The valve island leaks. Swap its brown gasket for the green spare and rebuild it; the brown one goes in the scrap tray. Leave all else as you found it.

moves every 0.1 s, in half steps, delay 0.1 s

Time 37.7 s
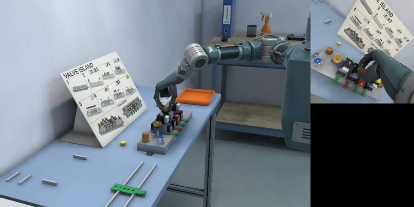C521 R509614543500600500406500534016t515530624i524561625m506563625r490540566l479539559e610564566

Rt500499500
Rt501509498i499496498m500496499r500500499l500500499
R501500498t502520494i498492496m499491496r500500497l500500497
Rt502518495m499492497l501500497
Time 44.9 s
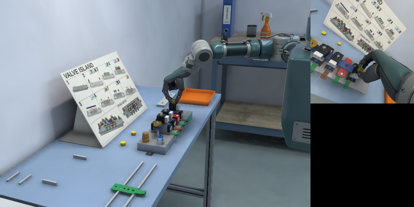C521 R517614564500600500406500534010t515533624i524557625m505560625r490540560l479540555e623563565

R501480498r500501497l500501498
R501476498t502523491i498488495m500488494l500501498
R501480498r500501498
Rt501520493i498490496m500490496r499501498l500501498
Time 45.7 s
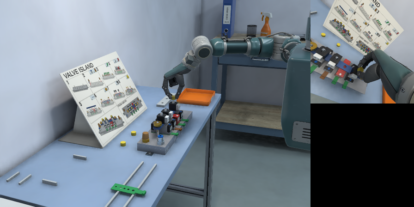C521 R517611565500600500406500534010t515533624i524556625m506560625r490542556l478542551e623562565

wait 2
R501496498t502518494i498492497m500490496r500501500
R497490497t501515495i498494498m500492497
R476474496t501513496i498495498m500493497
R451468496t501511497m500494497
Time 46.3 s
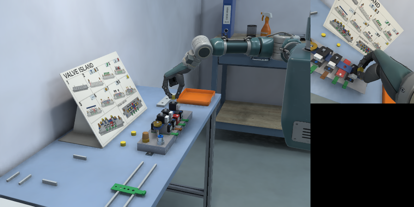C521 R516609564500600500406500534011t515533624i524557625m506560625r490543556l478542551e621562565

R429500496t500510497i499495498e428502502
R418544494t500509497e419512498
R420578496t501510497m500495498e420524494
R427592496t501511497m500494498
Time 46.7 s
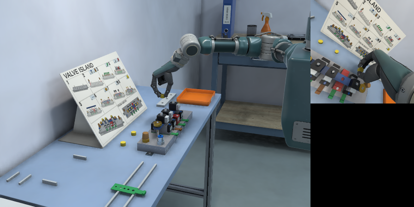C521 R501613564501600499406501534012t515532624i523557625m506560625r490543556l478542551e605564565

R433594497t501513496
R439592495
R458580496m500493497
R479564497
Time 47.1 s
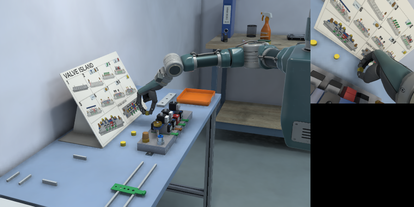C521 R488632563501600499406501534011t515532624i524557625m506560625r490543556l478542551e592572562

R494538500
R500520498t501507498i499497499m500496498
R501508498t500502500i500499500m500499500
Rt500499500i500501500m500501500
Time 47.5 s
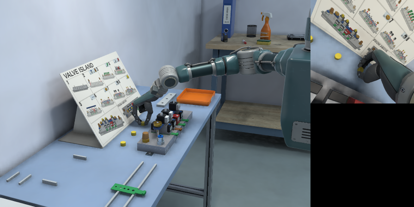C521 R486639563500600500406500534012t515531624i524558625m506561625r490543556l478542551e591575561

Rt500499500i500501500m500501500
Rt500499500i500502500m500502500
Rt500498500i500502500m500502500
Rt500494500i500508500m500506500r500499501l500499501
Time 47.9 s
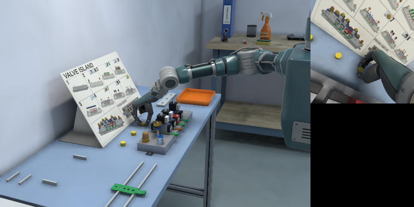C521 R486640563500600500406500534016t515530624i524559625m506563625r490543556l478542551e591575561

Rt500494500i500510500m500507500r500498504
Rt500496500r500499503l501498505
R500492498r500499507l501499503
R501476498l501499506e499486502
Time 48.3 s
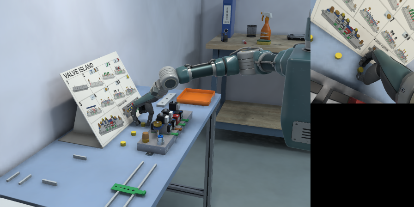C521 R486639564500600500406500534030t515524624i524569625m506570625r490541561l478540554e591575561

R503452497t500497500i500503500m500503500r500499505e503476505
R515428496t500491500i500509500m500509500r500500502l500499504e519472510
R528412497t501490500i500510500m500510500r500500501l500500502e532468512
R541408498r500500501e543462514
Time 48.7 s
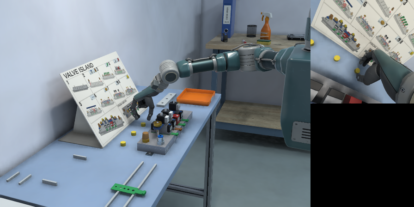C521 R488629563500600500406500534041t514519624i524575625m506575625r490540565l478539559e594569563

R549410498t500496500
R559418497
R570428499
R581440500
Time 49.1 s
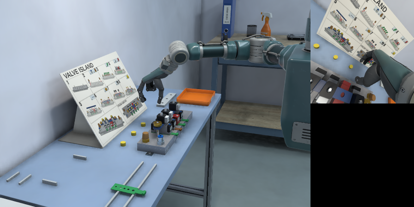C521 R498611564500600500406500534052t515513624i524580625m506580625r490540566l478539560e606562565

R586456498
R584476497
R570504499
R539544498
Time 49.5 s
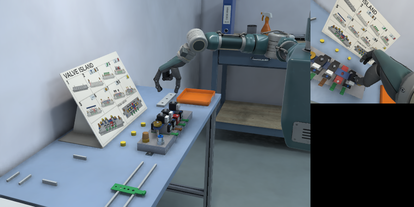C521 R517604564499600500406499535052t515513624i524580625m506580625r490540566l478539560e622561565

R512570497
R499574496
R500558498t500505500i500496500m500496500
R501538498t500506500i500495500m500495500
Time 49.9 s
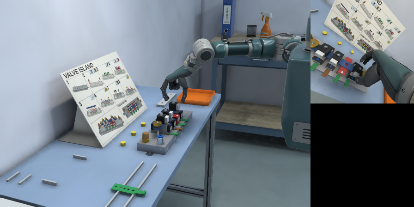C521 R518616564500600500406500534052t515513624i524580625m506580625r490540566l478539560e624564565

R501522498t500501500i500499500m500498500
Rt500505500i500498500m500498500r500500499
Rt500502500m500498500r501500500
Rt500503500i500497500r500500499
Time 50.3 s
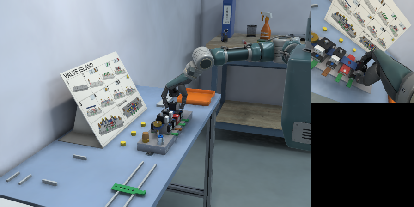C521 R518621564500600500406500534042t515518624i524576625m506576625r490540566l478539560e624565565

Rt500499500i500499500r500500501
Rt500504500i500495500m500495500
Ri500495500
Rt500499500i500495500m500498500
Rt500504499i500499499r500500499
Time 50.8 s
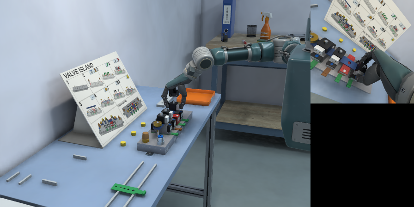C521 R518621564500600500406500534038t515520625i524572626m506573626r490540566l479539560e624565565

Rt501509498i499497499m500497498r500500497l500500498
Rt501513498i499496499m500495498l501500497
Ri499495499r500500497
Ri499494499m500494498r500500497l501501497
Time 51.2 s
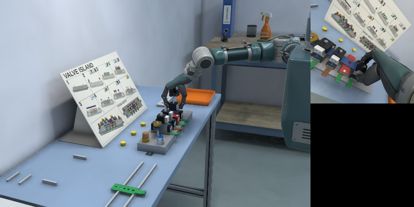C521 R518621564500600500406500534037t515521624i524573625m506573625r490540564l479539557e624565565

Rr500500497
Rr500500497l500500498
Rr500500497l500500498
hold
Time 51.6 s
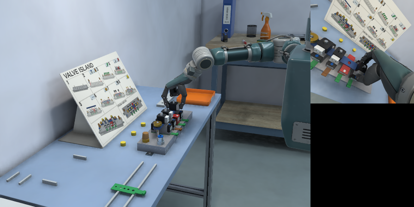C521 R518621564500600500406500534036t515521624i523572625m506572625r490540560l479540554e624565565

R501480498m500495499r500501497l500501498
R501452498
R501426498e502478501
R501416496r499501499l500501498
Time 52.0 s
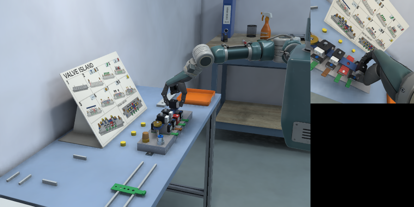C521 R518613564500600500406500534036t515521624i523572625m506573625r490541557l479541552e624562565

R479430505
R446462516
R422506526r500502499
R416544528
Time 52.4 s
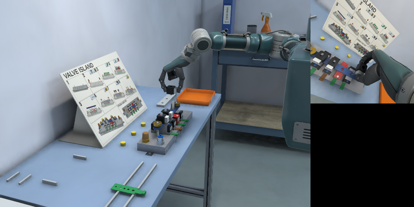C521 R511603567500600500406500534036t515521624i523572625m506573625r490542556l478542551e614561566

R428574525
R441590519e445528494
R452600514e452530492
R458600513
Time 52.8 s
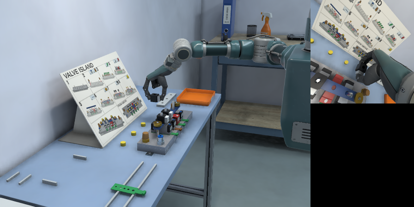C521 R497619572501600499406501534036t515521624i523572625m506573625r490543556l478542550e601566565

R471590509
R485570504
R496544499
R500524498t500510498i500495499
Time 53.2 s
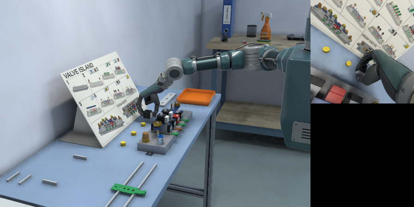C521 R491636574501600500406501534036t515521624i523572625m506573625r490543556l478542550e596572563

R502510500t500504500i500498500m500498500
R501504498t500499500i500501500m500501500
hold
Rt500499500i500502500m500502500
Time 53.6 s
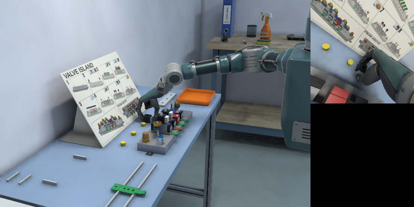C521 R491639574500600500406500534039t515519624i524574625m506574625r490543556l478542550e596573563

Rt500498500i500502500m500502500
Rt500496500i500504500m500504500
Rt500495500i500505500m500505500r500498503l500498504
Rr500499503l500499503
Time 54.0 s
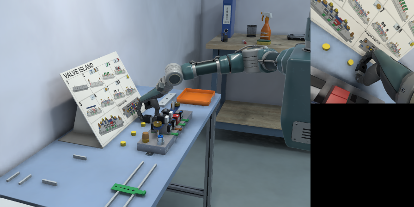C521 R491639574500600500406500534047t515516624i524578625m506578625r490543556l478541551e596573563

R501496498r500498506l501498506
R501484498i500501500m500501500r500499503l501499503
R501470498i500501500r500500502l500500502
R501450498r500500502l500500502
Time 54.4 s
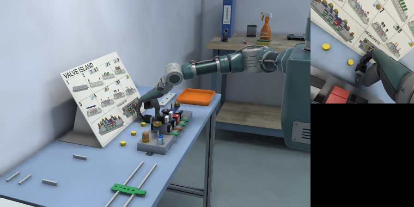C521 R491636574500600500406500534051t515514624i524580625m506580625r490541561l478539556e596572563

R504434493
R516418473r500500502e518468508
R529410453r500500502l500500502e529464509
R542416431r500500502e537464509
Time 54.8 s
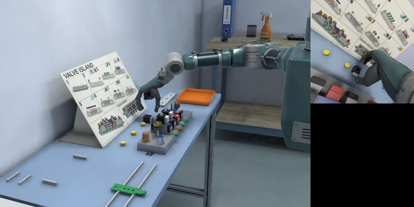C521 R493623571500600500406500534051t515514624i524580625m506580625r490541564l478539558e600566564

R551428417l501500501e539476507
R555436409r500499501e538482505
R555442409r500499501e530482503
R552460412
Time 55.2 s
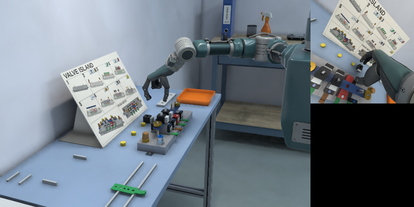C521 R503608555499600500406499535051t515514624i524580625m506580625r490541566l479539559e608561566

R545488424
R527532454
R510566481
R501574496
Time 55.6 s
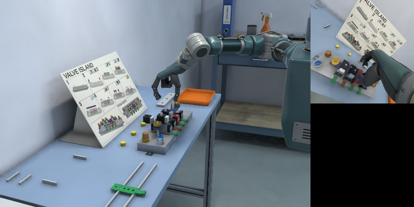C521 R510611542500600500406500535051t515514624i524580625m506580625r490540566l479539559e611563566

R500560498t500504500i500497500m500496500
R501540498t500505500i500495500m500495500
R501524498t500505500i500495500m500495500
Ri500498500m500498500
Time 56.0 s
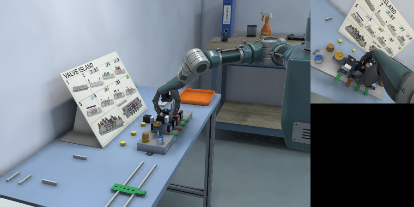C521 R510620542500600500406500534044t515517624i524577625m506576625r490540566l479539559e611566565

R501502498t501508499i500497500m500496499r500500498l500500498
Rt500501500i500499500m500498500r500501500l500499500
Rt500505499i500497499m500496499r500500499l500500499
Rt500508498i500495499m500495498r500500497l500500498
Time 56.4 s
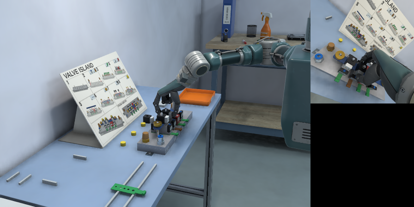C521 R510621542500600500406500534039t515520624i524574625m506574625r490541565l479539559e611566565

Rt501510498m500494498r500500497l501500497
Rt501510499i499495500m500494499r500500497l501501497
Rr500500497l501501498
Rt501510498l500500498
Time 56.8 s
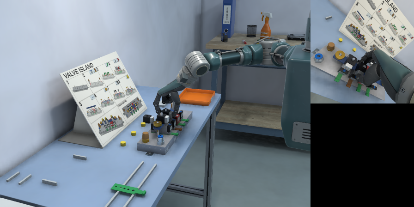C521 R510621542500600500406500534037t515521624i524573625m506573625r490540562l479540555e611566565

Ri500495499r500500497l500500498
R501482498
R501456496t500510498r500501497l500501498
R501428496e500470502
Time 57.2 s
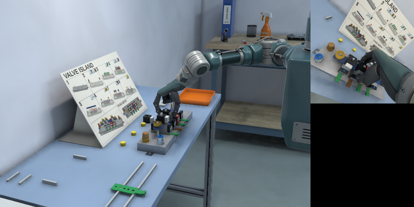C521 R510617542500600500406500534036t515521624i524573625m506573625r490540558l479540553e611565566

R501414496
R481426505r499501499l500501499
R449458517
R424502526
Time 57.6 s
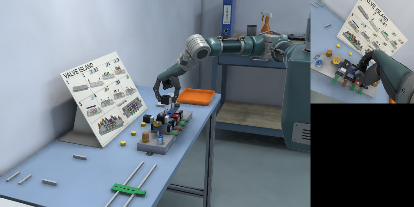C521 R508604543500600500406500534036t515521624i524573625m506573625r490541557l478541552e607560565

R418544527r500501499
R427574523
R441590519
R453598516e460534488
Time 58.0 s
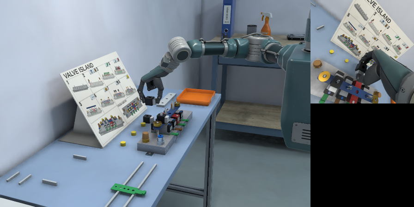C521 R492614549501600499406501534036t515521624i524573625m506573625r490542556l478541551e594566563

R460602514
R470590510
R483574504
R494546500
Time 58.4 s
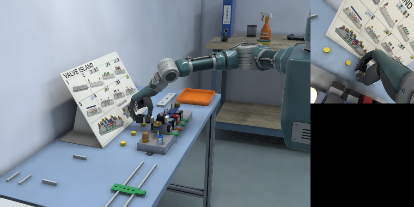C521 R484633552501600500406501534036t515521624i524573625m506573625r490542556l478541551e588573561

R500526498r500501500
R501512496t500505499i500498499m500497499
R501506498t500499500i500501500m500501500r500499500
Rr500499500
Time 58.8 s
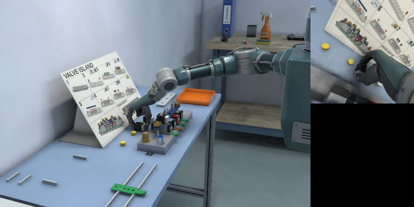C521 R484639552500600500406500534037t515521624i524573625m506573625r490543556l478541551e587575560

Rt500499500i500502500m500502500
Rt500498500i500502500m500502500
Rt500497500i500503500m500503500
Rt500495500i500505500m500505500r500498502l500499503
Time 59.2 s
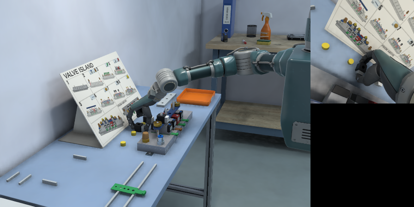C521 R484639552500600500406500534042t515519624i524575625m507576625r490542556l478541551e587575560

Rr500499506
R501498498t500497500r500500505l501497504
R501486498r500500504l501499505
R501472498
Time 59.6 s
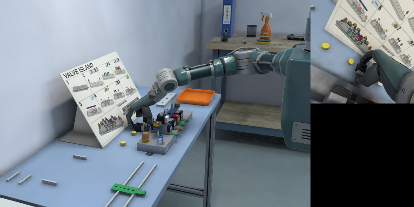C521 R484639552500600500406500534050t515514624i524580625m507580625r490541561l479539555e587574560

R501452498r500500502
R505436495r500500502l500500502
R514418484r500500502e513462509
R530408472r500500502
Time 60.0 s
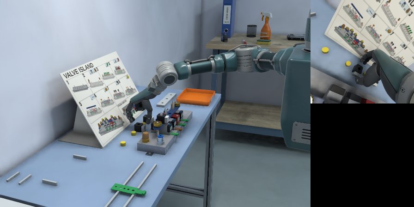C521 R484628552500600500406500534051t515514624i524580625m507580625r490541564l479539559e589569562

R543406460
R552414454
R560428443
R568442437
